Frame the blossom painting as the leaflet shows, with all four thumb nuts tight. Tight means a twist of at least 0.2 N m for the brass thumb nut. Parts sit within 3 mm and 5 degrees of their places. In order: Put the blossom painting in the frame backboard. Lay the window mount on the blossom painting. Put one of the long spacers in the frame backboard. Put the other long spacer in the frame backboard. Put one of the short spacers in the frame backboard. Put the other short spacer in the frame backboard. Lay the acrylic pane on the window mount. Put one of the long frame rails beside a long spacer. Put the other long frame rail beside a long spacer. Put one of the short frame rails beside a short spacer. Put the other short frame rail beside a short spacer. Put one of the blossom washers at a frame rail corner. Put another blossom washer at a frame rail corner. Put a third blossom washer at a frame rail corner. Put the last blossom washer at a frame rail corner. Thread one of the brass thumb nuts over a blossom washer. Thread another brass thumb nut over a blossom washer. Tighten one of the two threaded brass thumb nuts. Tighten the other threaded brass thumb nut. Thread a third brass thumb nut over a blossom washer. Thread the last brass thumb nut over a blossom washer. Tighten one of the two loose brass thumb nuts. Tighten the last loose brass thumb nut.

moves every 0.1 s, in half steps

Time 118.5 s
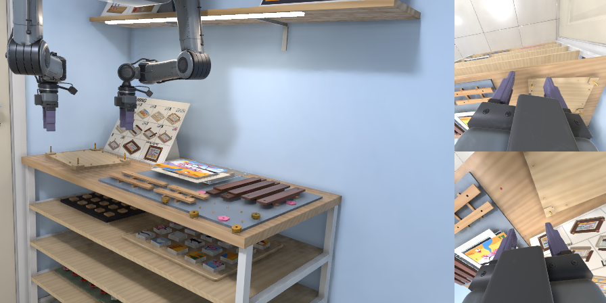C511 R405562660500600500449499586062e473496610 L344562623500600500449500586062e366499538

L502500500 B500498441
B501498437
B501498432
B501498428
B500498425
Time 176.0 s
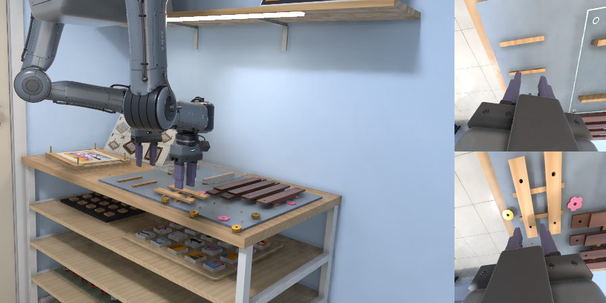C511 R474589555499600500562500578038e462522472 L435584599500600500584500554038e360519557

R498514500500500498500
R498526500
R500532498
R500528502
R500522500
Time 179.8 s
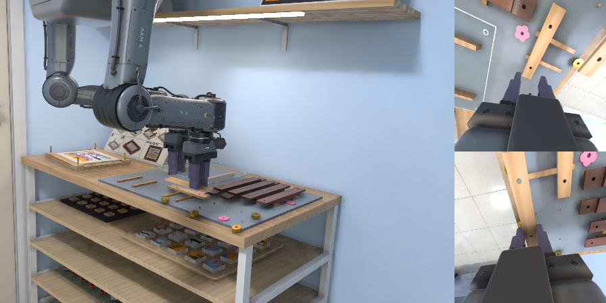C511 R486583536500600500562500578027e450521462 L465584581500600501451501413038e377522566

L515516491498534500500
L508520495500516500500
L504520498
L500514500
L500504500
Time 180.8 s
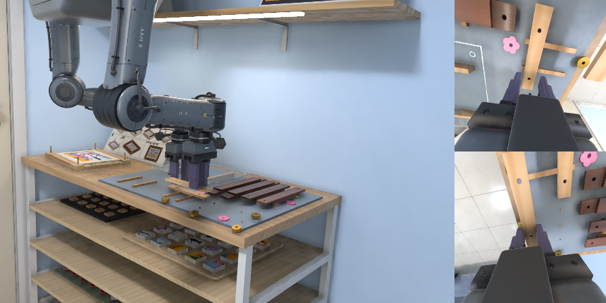C511 R486583536500600500562500578027e450521462 L467593579500600500438500422038e380522570

L500528502
L500522500
L500516500
L500508500
hold
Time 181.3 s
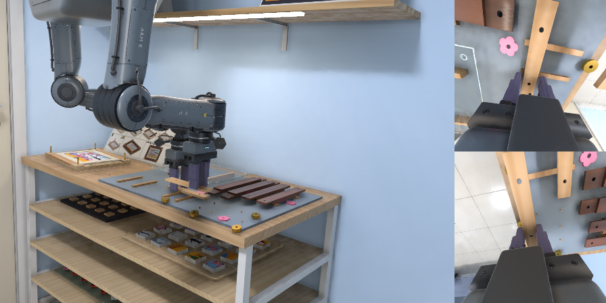C511 R486583536500600500562500578027e450521462 L467597580500600500438500422038e381522572

hold
L500500500500500500462
hold
hold
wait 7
L500480500
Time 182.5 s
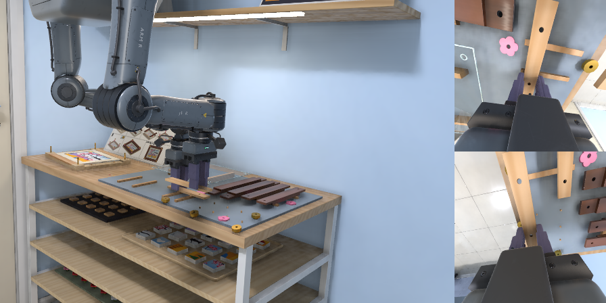C511 R486583536500600500562500578027e450521462 L467597580500600500438500422027e381522572

L500462500
L500450498
L498446500
L500454500
L500472500
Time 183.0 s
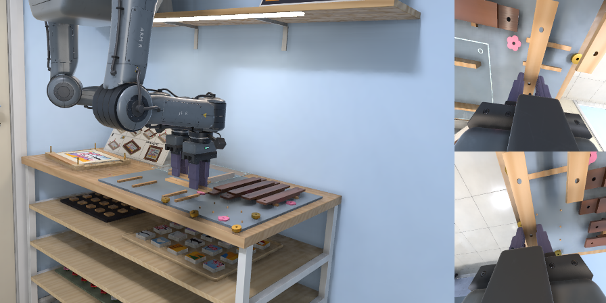C511 R486583536500600500562500578027e450521462 L467586580500600500438500422027e380522566

L500486502
hold
hold
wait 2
B500501501
B501506504
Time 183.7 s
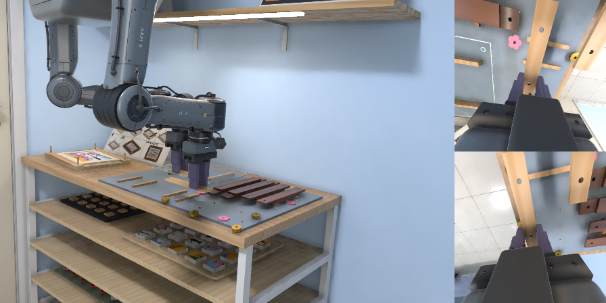C511 R486583537500600500562500578027e450521462 L467583580500600500438500422027e380522566

B502514509
B502524515
B503534522
B504543528
B505551532
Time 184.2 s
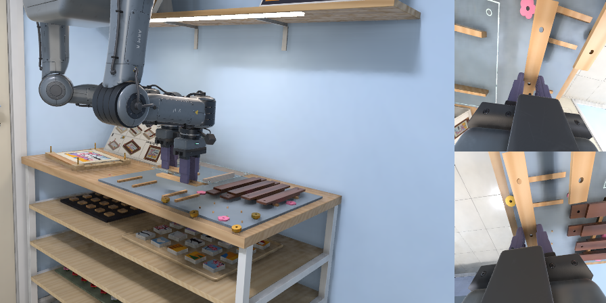C511 R477583550500600500558500582027e445521477 L457583592500600500442500418027e368522576

B505557536
B505562539
B505565542
B505566543
B504566543
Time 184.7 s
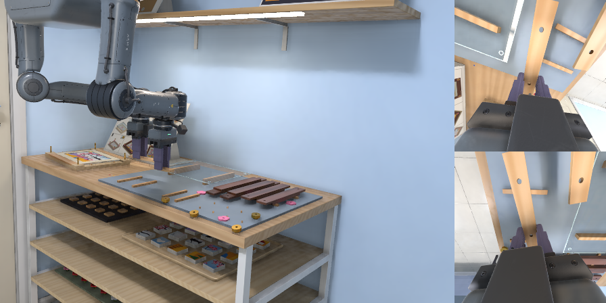C511 R448583591500600500544500590027e430521510 L421583629500600500456500410027e338522596

B504565542
B505562539
B505557536
B504551533
B504543528
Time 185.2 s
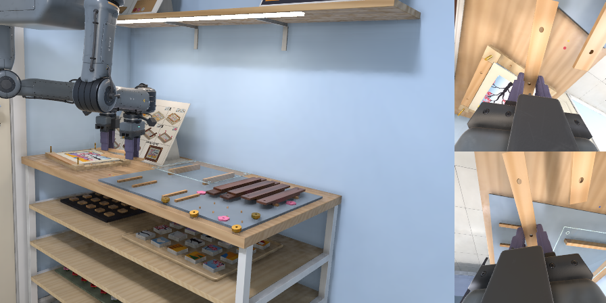C511 R416583622500600500530500595027e410521539 L383583656500600500470500405027e307522610

B503535523
B503526517
B502516511
hold
hold
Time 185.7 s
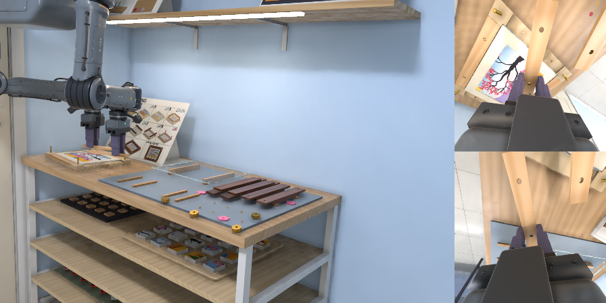C511 R403583632500600500525500597027e401521550 L368583664500600500475500403027e295522615

hold
hold
hold
hold
hold
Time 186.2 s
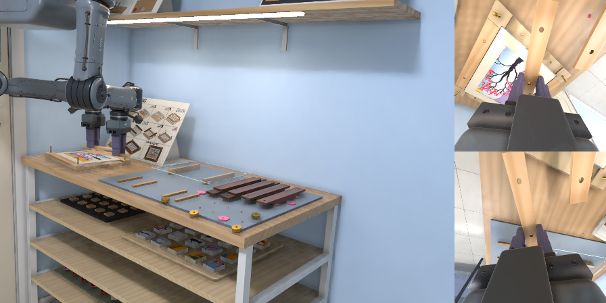C511 R404583632500600500525500597027e402521549 L369583664500600500475500403027e295522615

hold
hold
R496500504500510500500 L485500509500496500500
R489500507500522500500 L467500520500490500500
R481500513500538500500 L442500532500484500500
